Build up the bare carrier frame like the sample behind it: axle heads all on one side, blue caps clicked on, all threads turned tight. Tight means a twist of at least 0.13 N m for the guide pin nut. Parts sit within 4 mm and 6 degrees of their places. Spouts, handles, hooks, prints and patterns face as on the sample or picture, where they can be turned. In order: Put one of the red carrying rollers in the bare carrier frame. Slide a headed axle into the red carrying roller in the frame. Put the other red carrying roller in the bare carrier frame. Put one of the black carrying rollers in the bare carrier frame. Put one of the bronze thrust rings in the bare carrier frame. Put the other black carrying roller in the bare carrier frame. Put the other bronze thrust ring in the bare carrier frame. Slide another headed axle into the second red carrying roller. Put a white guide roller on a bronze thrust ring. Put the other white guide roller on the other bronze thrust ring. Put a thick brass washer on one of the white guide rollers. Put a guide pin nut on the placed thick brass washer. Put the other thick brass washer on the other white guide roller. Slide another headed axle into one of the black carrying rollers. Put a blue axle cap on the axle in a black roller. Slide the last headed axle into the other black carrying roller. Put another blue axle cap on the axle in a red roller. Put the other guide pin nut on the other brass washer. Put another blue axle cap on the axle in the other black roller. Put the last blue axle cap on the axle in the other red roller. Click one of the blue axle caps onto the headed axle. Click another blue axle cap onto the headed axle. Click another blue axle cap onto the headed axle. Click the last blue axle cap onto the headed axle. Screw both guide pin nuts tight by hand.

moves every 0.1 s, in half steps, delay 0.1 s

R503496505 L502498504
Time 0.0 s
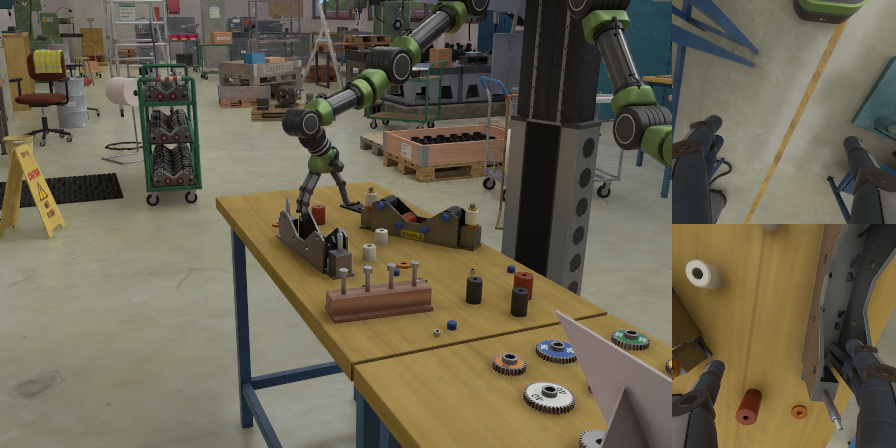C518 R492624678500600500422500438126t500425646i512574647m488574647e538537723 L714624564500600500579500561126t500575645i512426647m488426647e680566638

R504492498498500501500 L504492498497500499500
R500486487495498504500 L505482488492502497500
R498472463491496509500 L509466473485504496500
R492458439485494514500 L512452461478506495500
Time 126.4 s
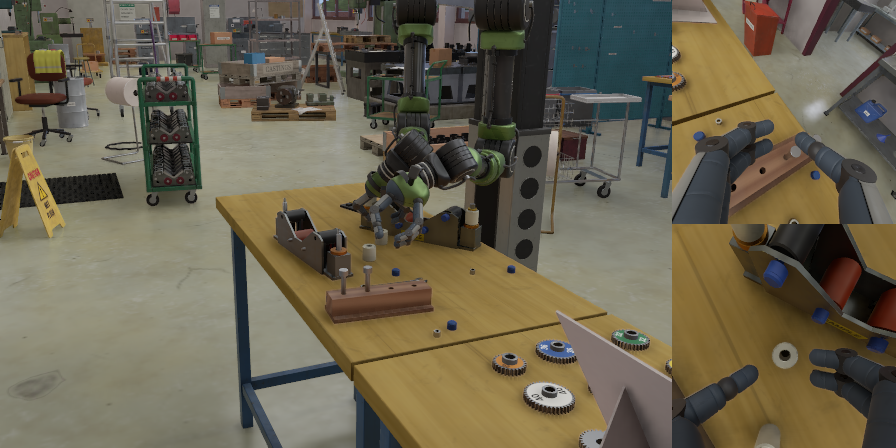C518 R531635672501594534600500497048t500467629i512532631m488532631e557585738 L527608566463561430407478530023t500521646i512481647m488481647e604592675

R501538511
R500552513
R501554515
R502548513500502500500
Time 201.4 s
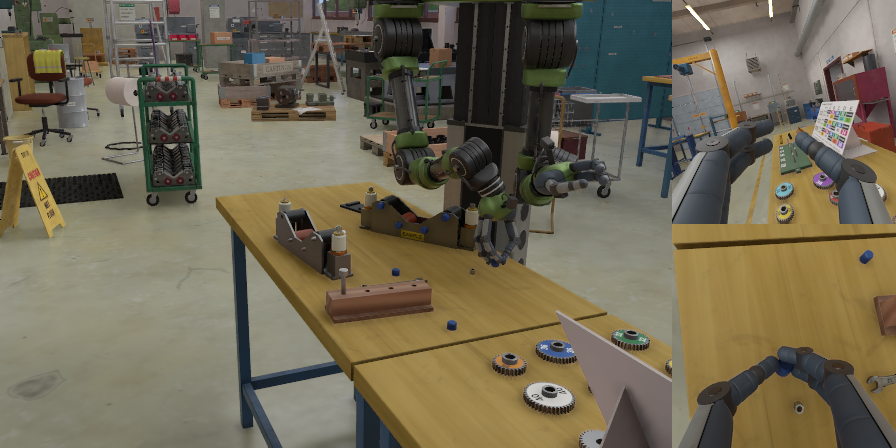C518 R589634602496591458404485477005t500486645i512502644m488514647e555604703 L616576551522479405411535471023t500521646i512481647m488481647e634614688

R353480474519518475500 L387546578519522484500
R354482480519518475500 L385548579519522484500
R353484486517518476500 L386548581519522484500
R352484490517518476500 L387548582517522485500
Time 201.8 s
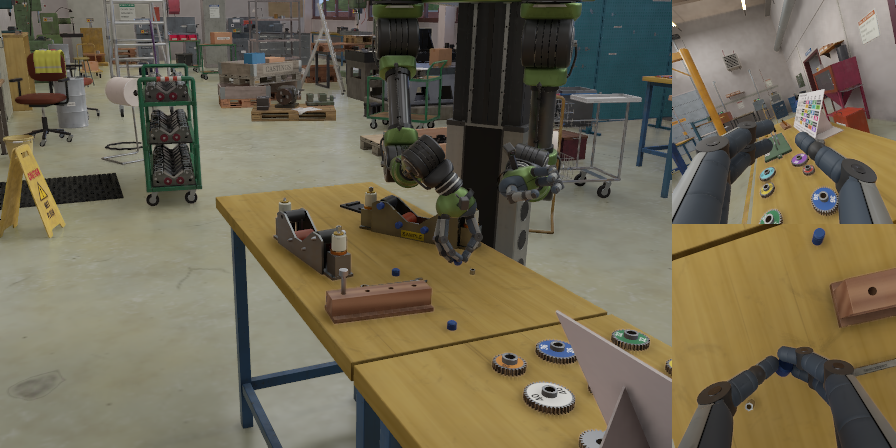C518 R565631597505595469401501487005t500486645i512502644m488514647e545600696 L597584563510487401412544485023t500521646i512481647m488481647e639613695

R351484495516518474500 L390550585517522485500
R352484497514518475500 L391552587516522483500
R350484503514520475500 L394552588516522483500
R351486506514520475500t500504499m500489496 L395552590516522483500
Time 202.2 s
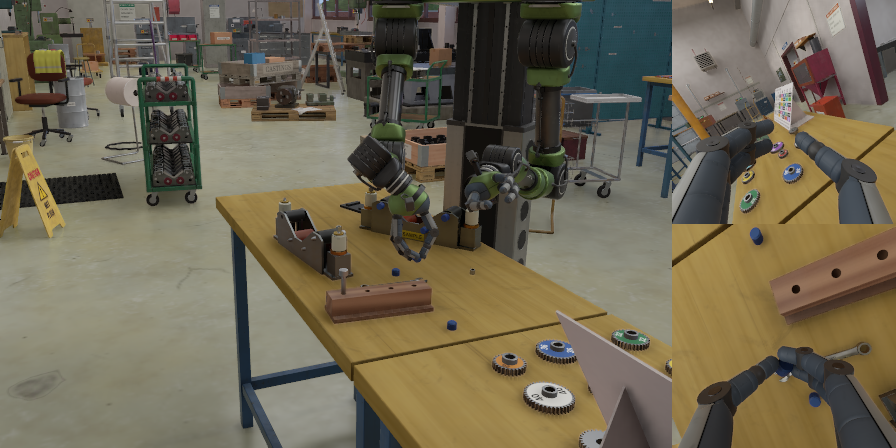C518 R541629596516596477401516498005t500486645i512502644m488514647e533596691 L579592576497497400415553500023t500521646i512481647m488481647e646612696

R352486512514520473500 L397552593517522485500
R353488519515520472500 L397552593517522485500
R354490525515522472500 L397552595515522486500
R354492534515522472500 L399552594515520486500
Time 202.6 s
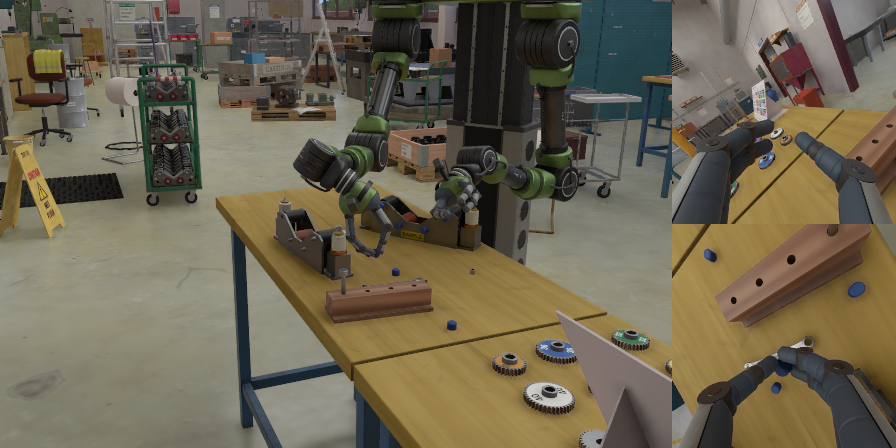C518 R517627597529594483405531511005t500485645i512502644m488513646e519590687 L561601590486507401421559516023t500521646i512481647m488481647e650612691

R358498547516524470500 L400550596515520486500
R364502558517524467500 L401550598515518486500
R376508570519524466500 L401550598515518486500
R391512578520524463500 L402550600513518485500
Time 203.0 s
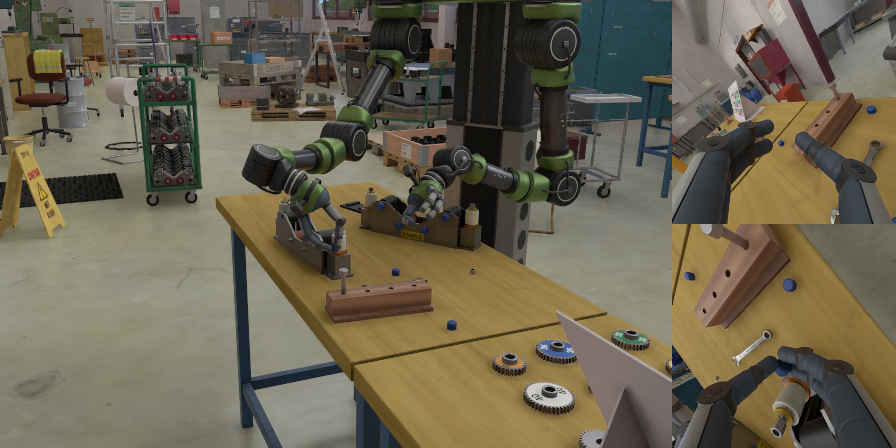C518 R494626603543589487414545526005t500485645i512502644m488513646e504582687 L544610605476516404428564529023t500521646i512481647m488481647e648613684

R416514579520524463500 L402548600513516485500
R444512572519520466500 L404548599513516485500
R475508557516516474500 L408546594514514487500
R499504538510510484500 L415542586512514488500
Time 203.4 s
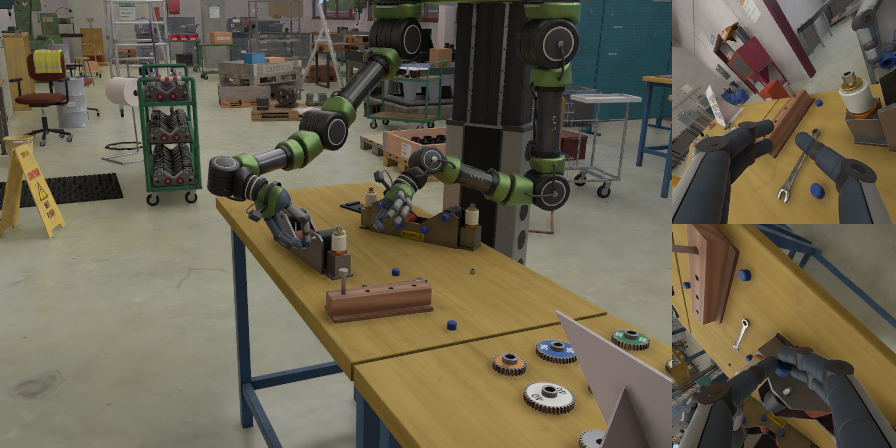C518 R480628614557581489428556540005t500485645i512502644m488513646e492576690 L530618619470524408436567538023t500521646i512481647m488481647e638614679

R511502523 L431534572511512490500
L450522553
R510498506502500499500 L469514533505506496500
hold
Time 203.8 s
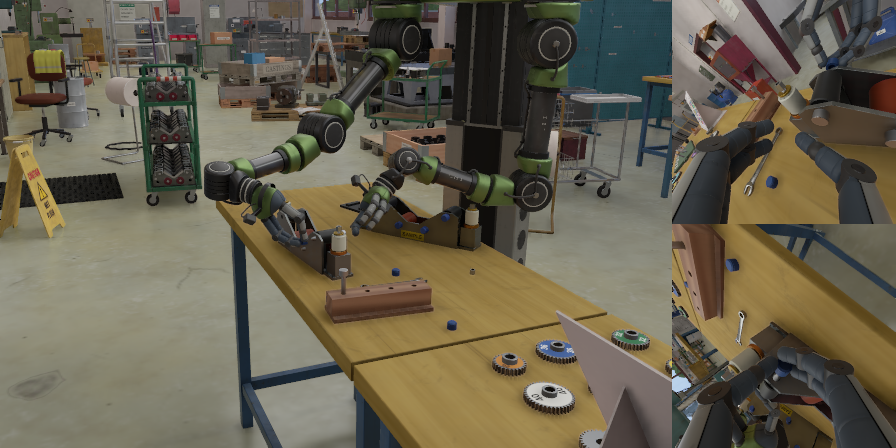C518 R479629620564576490436560548005t500485645i512502644m488513646e492579694 L515625634465532412444568547023t500521646i512481647m488481647e628615678

L496502506502502499500
hold
L503498501
hold
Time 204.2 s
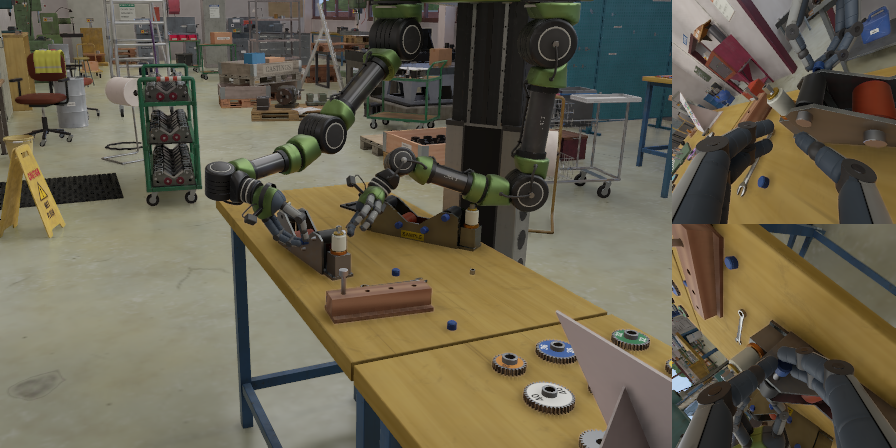C518 R479629620564576491436560548005t500485645i512502644m488513646e492579694 L513626636464534413445568549023t500521646i512481647m488481647e626614678

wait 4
R506498499 L504500498
L505500497
hold
R504496500
